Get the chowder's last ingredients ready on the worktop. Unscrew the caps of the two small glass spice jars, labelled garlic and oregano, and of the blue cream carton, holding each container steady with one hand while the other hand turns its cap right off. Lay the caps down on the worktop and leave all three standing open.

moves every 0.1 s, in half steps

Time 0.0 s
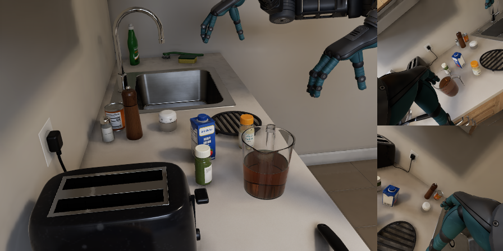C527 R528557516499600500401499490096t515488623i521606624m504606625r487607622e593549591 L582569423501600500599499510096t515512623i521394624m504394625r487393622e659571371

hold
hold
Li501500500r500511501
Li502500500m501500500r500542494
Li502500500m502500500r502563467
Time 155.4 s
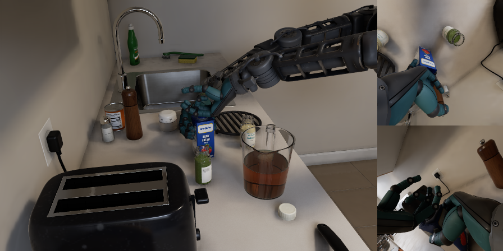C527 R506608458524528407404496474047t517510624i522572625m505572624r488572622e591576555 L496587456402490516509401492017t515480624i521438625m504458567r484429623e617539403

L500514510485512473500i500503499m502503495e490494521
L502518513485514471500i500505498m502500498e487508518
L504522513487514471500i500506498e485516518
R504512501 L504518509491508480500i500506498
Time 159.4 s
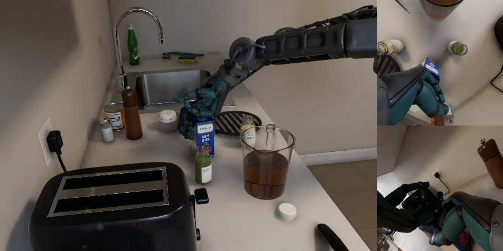C527 R505608457525528407404497473047t516509625i522571625m505571625r488571622e591576555 L495594455403523504477403498001t515480624i520468610m505461556r483442622e612539412

L506548479498466514500m497498505
L506548479498466514500m498500507
L508548479496466513500m500501508
L508546479494466513500m503501508
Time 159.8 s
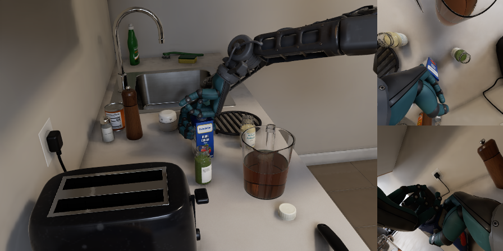C527 R505608457524528407404497474047t516509625i522571625m505571625r488571622e591576555 L496594451404523483478403492000t515480624i520468610m503464557r483442622e611538415

L507546481494466513500m504500508
L509546481494468513500m504498506
R510516502 Lm503496505
L504544491492490513500m502494504
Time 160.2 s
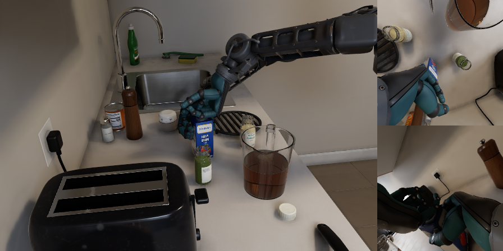C527 R505608457524528407404497474047t516509625i522571625m505571625r488572622e591576555 L497594449408523470480403488000t515480624i520468610m508465556r482442622e609538419

L504544491490494512500m499494503r501503499
Lm497495503r501505499
Lm496496504r501506499
L504544491490494512500m496499506
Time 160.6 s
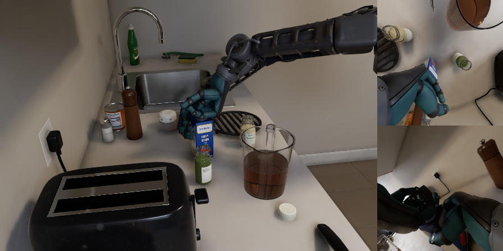C527 R505608457524528407404497474047t516510625i522571625m505572625r488572622e591576554 L497594449408523469480403487001t515480624i520468610m505461552r482446621e609538419

L506544489490484510500m496502507
L511546486490474510500
L513546484488470510500m500502508
L515546484488470512500m504501507
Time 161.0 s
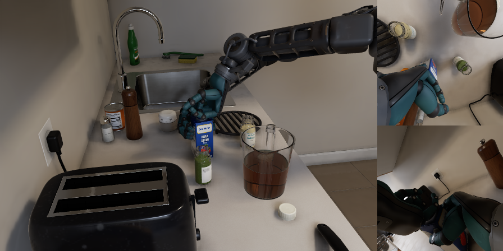C527 R505608457524528407404497474047t516510625i522571625m505572625r488572622e591576554 L498594448413523456482403484000t515480624i520468610m502466553r483447621e608539422

L515546484488470510500m504499506
L517544485490468510500m504496505
L517544485488468510500m504494504
L517542485486468510500
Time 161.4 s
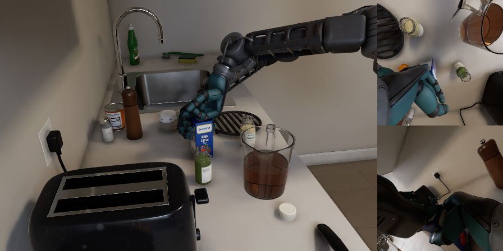C527 R505608457524528407404497474047t516510625i522572625m505572625r488572622e591576554 L501595446423523441487403480000t515480624i520468610m508464551r482446622e607540426

L517544485486470508500m500495504
L517544485486472508500m496497505
L515544484486480508500m496499505
Lm496502507
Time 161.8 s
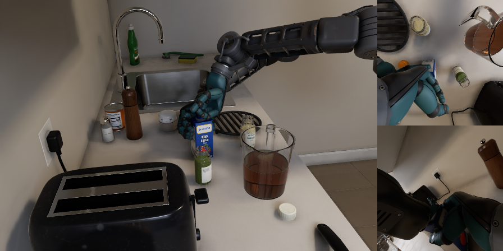C527 R505608457524528407404496474047t516510625i522572626m505572625r488572622e591576554 L502595446431523431491403477000t515480624i520468610m506462550r482446621e605541431

Lm496502507
Lm496502508
L509540485m499501508
Rt502539490i497476492m500489496 L512532488483498503500m502500507
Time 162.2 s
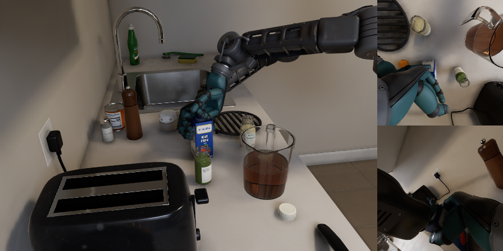C527 R505608457524528407404496474047t516510625i522572626m505573625r488573622e591576554 L502595446432523431492403477000t515480624i520468610m502467552r483447621e605541431

L514520492m505497505
L515508495m504495504e498506502
L513496496m504495504e498504500
L511482498m502494504
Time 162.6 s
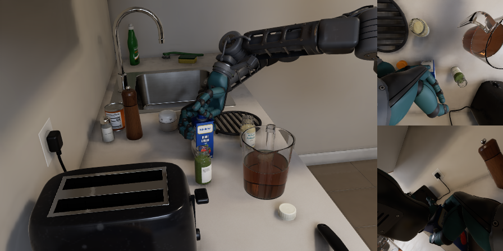C527 R505608457524528407404496474047t516510625i520572625m505572625r488572622e591576554 L504593446432520429492402481000t515480624i520468610m508463554r482446622e605542430

L508468499m500495504
Ri500477493r501496500 L504458503m498498505
R503514509 L502458500m498500506
L502476502m498500506
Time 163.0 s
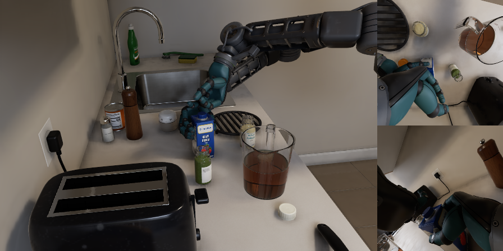C527 R506608457524528407404496474047t517510625i520572625m505572624r488572622e591576555 L505586446432517429493402483001t515480624i520468610m506460561r483448621e606539431

Lm499500504
Rt501539490r500494499 L502502500
hold
L502502500502498500500
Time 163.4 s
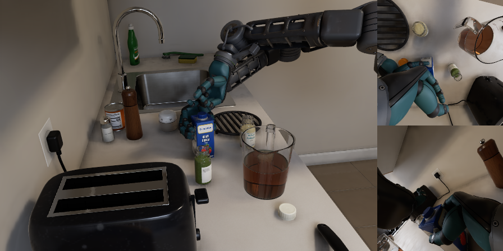C527 R506608457524528407404497474047t517510625i520572625m505572624r488572622e591576555 L505585446432517429493402484001t515480624i520468610m506459564r483448621e606538431

L504502503514492502500
L505502505528484503500
L507506505540476503500
L509510508546472504500
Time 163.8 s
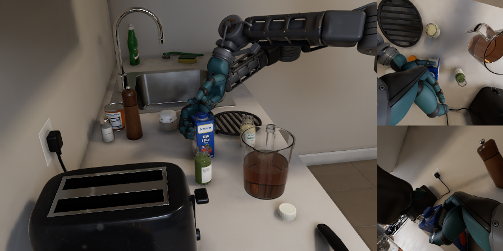C527 R506608457524528407404496474047t517510625i520572625m505572624r488572622e591576555 L505586446439528426498406467001t515480624i520468610m506459564r483448621e606539429

L508514510550468505500
L508512512554466504500e502508480
Rt500539490m500490498 L507514516557462502500e503508482
L505512515559458500500
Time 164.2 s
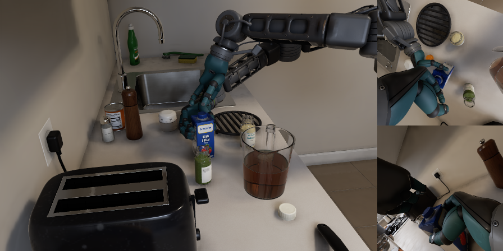C527 R506608457524528407404497474047t517510625i520572625m505572625r488572622e591576555 L508590449459557429515428433001t515480624i520468610m506459564r483448621e606541426

L505510515561456499500
L503504517561456499500
L501502514560456496500
L499500514560456494500
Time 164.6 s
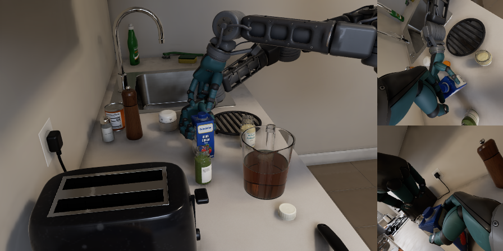C527 R506608457524528407404497474047t517510625i520572625m505572625r488572622e591576555 L509592453479584450539460417001t515480624i520468610m506459564r483448621e607545421

L498498512558456492500e507516475
L496496509554458491500
L495494507548462490500
L495496505544466492500
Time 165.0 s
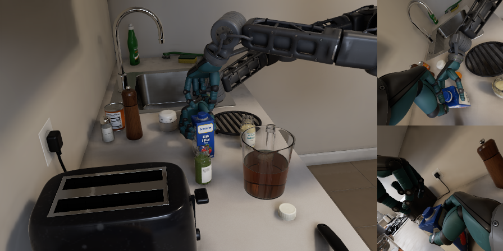C527 R506608457524528407404497474047t517510625i520572625m505572625r488572622e591576555 L508591456495598481561488422001t515480624i520468610m506459564r483448621e607549417

L495498503540470493500
Rt499539490m499490497r500494499 L496502499532476493500
L498504500519486495500
hold
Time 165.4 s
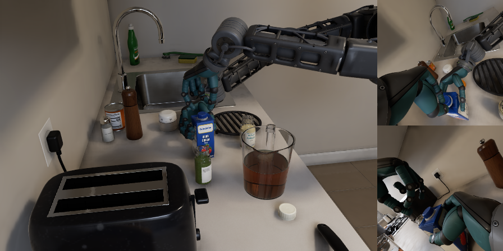C527 R506608457524528407404497474047t516510625i520572625m504572625r488572622e591576555 L507591457500600499572499431001t515480624i520468610m506459564r483448621e608552413

hold
R504512503
hold
hold
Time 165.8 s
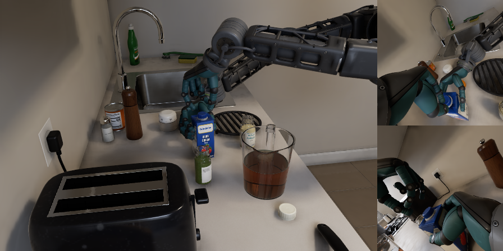C527 R506608457524528407404497474047t516510625i520572625m504572625r488572622e591576555 L507591457500600500572500431001t515480624i520468610m506459564r483448621e608553413

L502502502
hold
hold
hold
